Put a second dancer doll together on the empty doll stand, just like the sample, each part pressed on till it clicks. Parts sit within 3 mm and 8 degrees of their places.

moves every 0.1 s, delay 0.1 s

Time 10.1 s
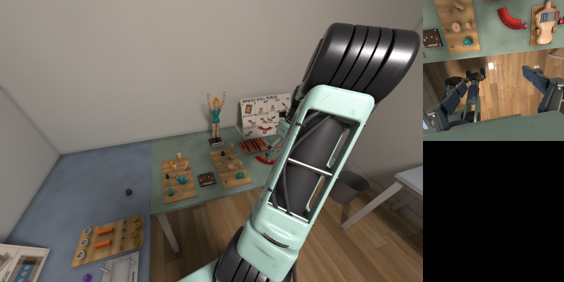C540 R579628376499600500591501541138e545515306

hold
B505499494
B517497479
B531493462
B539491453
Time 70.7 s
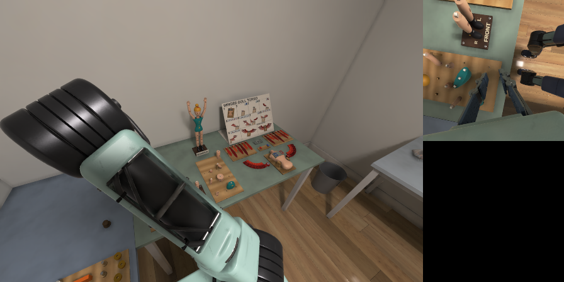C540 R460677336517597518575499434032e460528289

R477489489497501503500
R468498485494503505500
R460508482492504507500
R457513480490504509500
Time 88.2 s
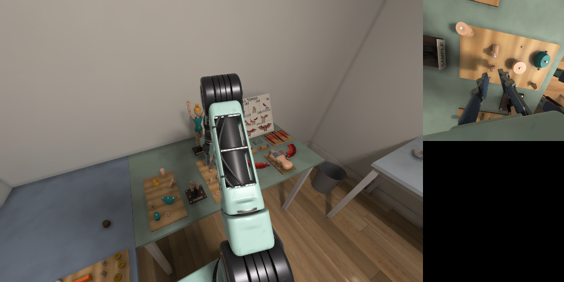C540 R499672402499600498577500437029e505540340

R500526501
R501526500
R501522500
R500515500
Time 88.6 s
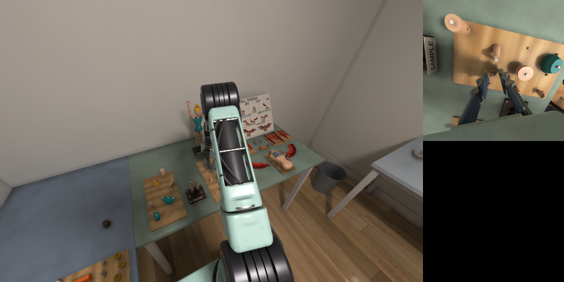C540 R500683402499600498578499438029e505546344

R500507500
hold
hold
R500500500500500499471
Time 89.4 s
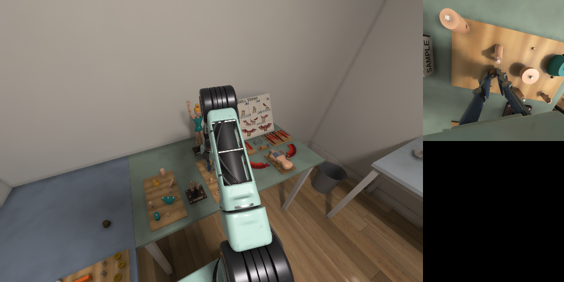C540 R499686403500600499578499438019e504549345

hold
R503493498
R502486497499499500500
R500479496500496500500
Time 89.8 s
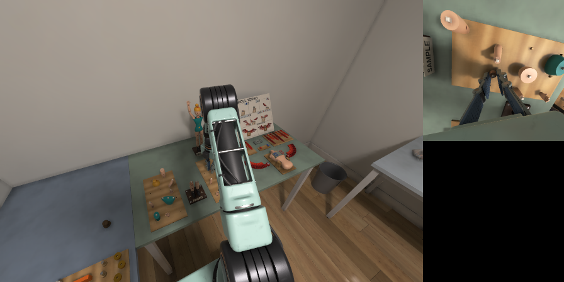C540 R500684402500600498578499438019e504548345

R497476495500492500500
R494479489500484500500
R492485483500475500500
R489487478499467500500
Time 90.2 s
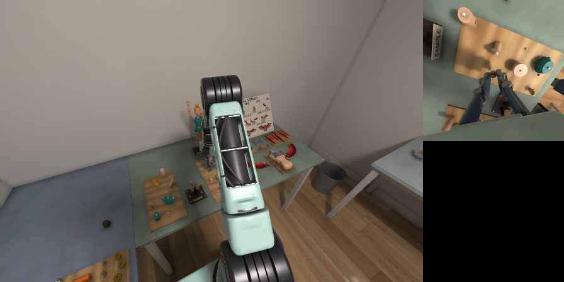C540 R498675400500600498586499449019e505541341

R489487477499463500500
R489487478500460500500
R489486478500458500500
R490485480499459500500
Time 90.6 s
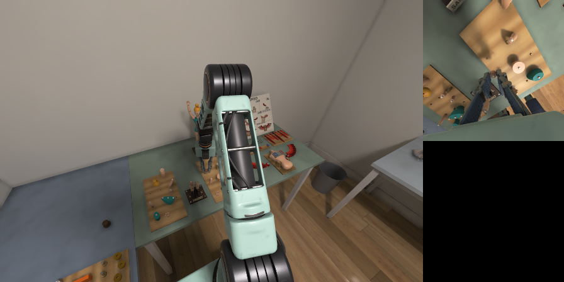C540 R493669389501600499599500510019e508533334

R490485480499459500500e514487489
R490485480499459500500
R490484480500459500500
R489483480500459501500
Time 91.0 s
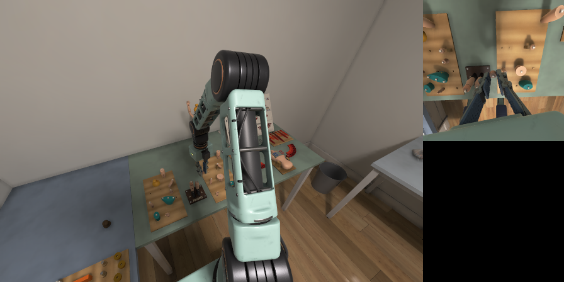C540 R488662380501600499574500567019e513526329

R489483479499460500500
R490484480499465500500
R490486482499471500500
R493489486500480500500
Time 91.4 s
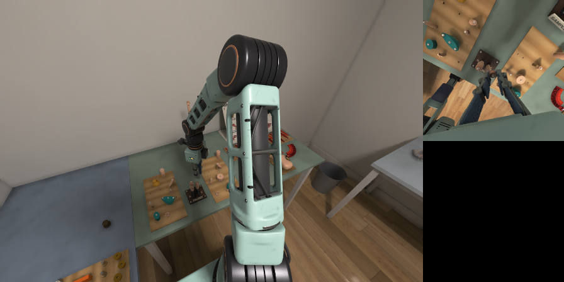C540 R484655372501600500531500595019e516520322

R495492491500488500500
R498496496499495500500
hold
hold
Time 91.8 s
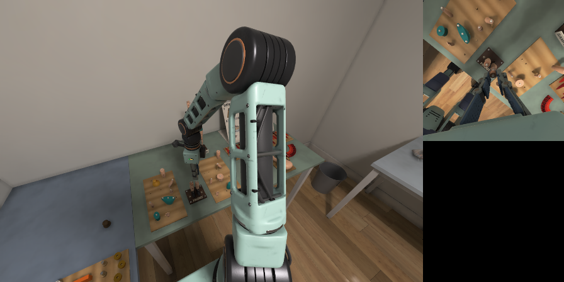C540 R481651368501600499510500599019e517518318

hold
hold
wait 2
R500510500
R500519500
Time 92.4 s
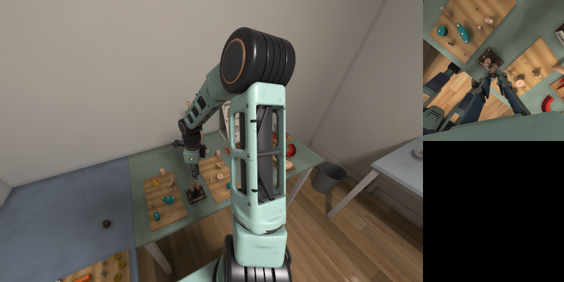C540 R481652368501600499511501599019e517518319

R500521501
R500517501501500501500
R500513500
R500510499
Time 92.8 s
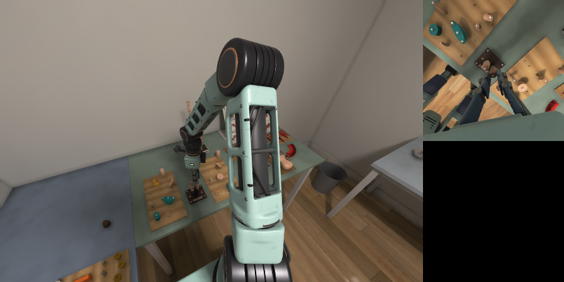C540 R482660368500600500511500599019e516522324

hold
R501505499
hold
hold
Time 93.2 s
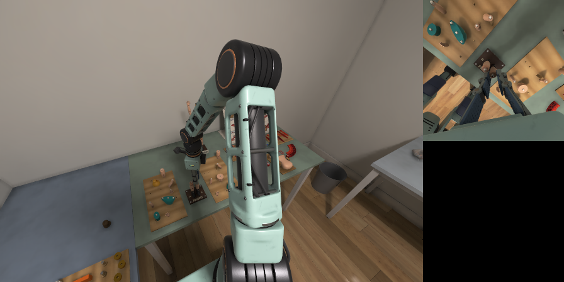C540 R481661368500600500511500599019e516522325

R501503499
R501501499499499499500
R502501500499497499500
R502502500500496500500
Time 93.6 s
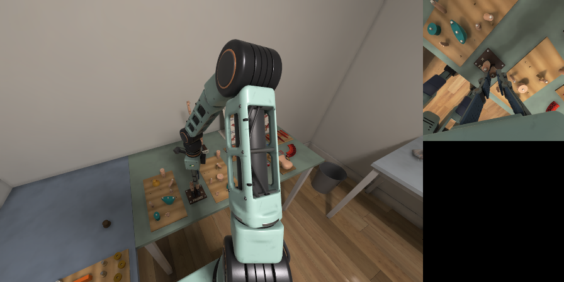C540 R481661368500600500509500600019e516522324

R502502501500499500500
R501502501500503499500
R500502501500507499500
R500502500500508500500
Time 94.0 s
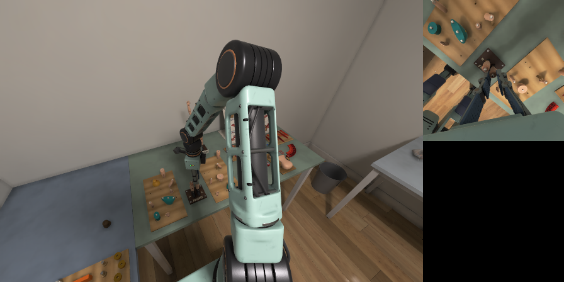C540 R481661368500600500509500600019e516523325

R500502499500500500500
R500502499500491500500
R501502498
R501502498500501500500
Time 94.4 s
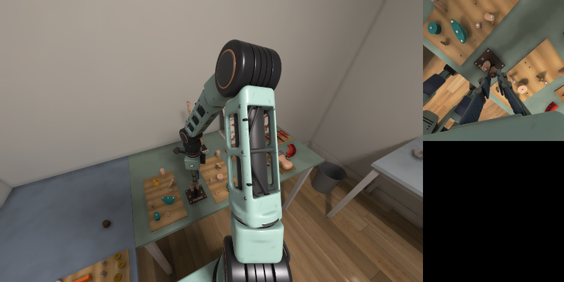C540 R481661368500600500508500600019e516522325

R502502499500507500500
R502502499499508500500
R502502500499500500500
R502502500499491499500
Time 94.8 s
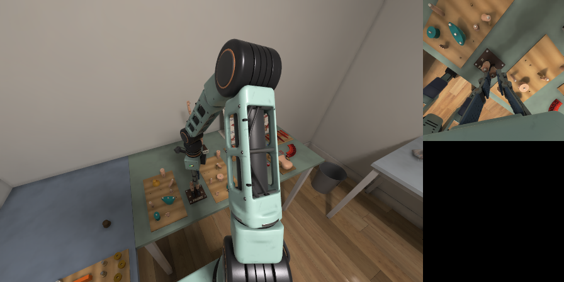C540 R481661368500600500514500599019e515522324

R501502500500495499500
R501503500500502500500
R501504499500503500500
R501505499
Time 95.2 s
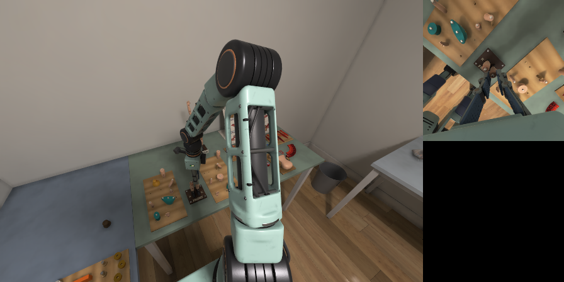C540 R481661368500600500509500600019e516522325

hold
hold
R501503500
R501501500
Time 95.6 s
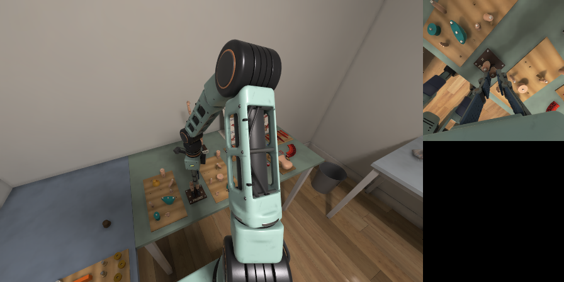C540 R481661368500600500510500599019e515522325

hold
R502502500500498500500
R502502500500489500500
R501502500500480499500
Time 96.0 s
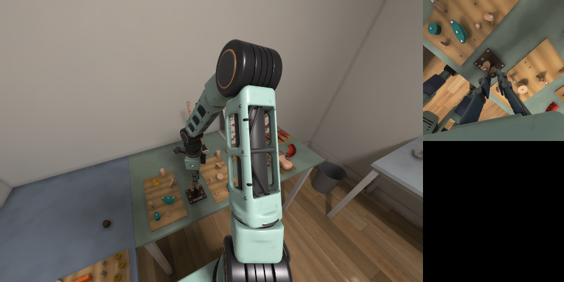C540 R481661368500600500509500600019e516522325

R501502500500484499500
R501502500500496499500
R501502500500511500500
R501502499500522500500
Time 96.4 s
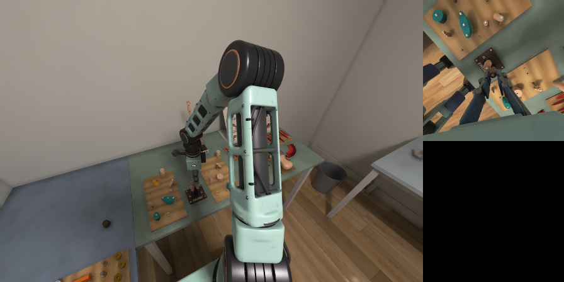C540 R481661368500600500491500600019e517523325

R501502499499527500500
R501502499499526500500
R501502499500516500500
R501502500500504500500
